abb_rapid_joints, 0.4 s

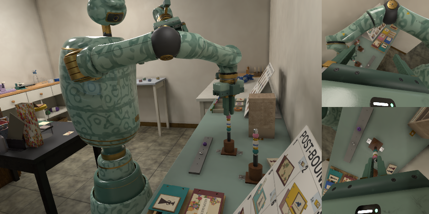R joints 108 15 -114 72 -98 88 -98, 564 -95 956, -2 0 -100, 83 55 -1, 12. L joints 99 23 -54 126 -123 85 -1, 364 -66 1250, 26 -79 -56, -96 -22 -15, 110. Torso joints 318. Base. Camera 483 -941 1232, -21 94 -27, 98 18 -11
T_ROB_R: MoveAbsJ [107.8,15.3,-113.7,71.9,-98.5,88.0,-97.5], vmax, fine, tool0;
T_ROB_R: g_MoveTo 12.2;
T_ROB_L: MoveAbsJ [98.8,22.9,-53.9,125.7,-123.0,85.1,-0.5], vmax, fine, tool0;
T_ROB_L: g_MoveTo 110.0;
Set_torso [317.9];
Set_base [0.0,0.0,0.0];

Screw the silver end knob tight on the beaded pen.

T_ROB_R: MoveAbsJ [106.7,15.7,-111.8,71.6,-100.4,89.5,-46.6], vmax, fine, tool0;
T_ROB_R: g_MoveTo 9.2;
